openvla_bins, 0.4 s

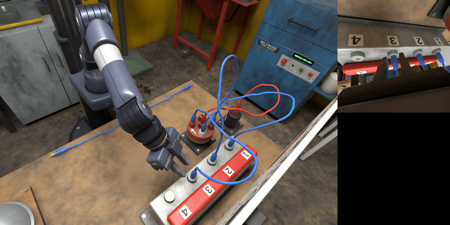R 43 162 568, 56 69 47, 35 -70 62, 28. Base. Camera 661, 7 -66 -74

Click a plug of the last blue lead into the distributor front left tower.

113 102 141 150 150 134 67 128 128 128
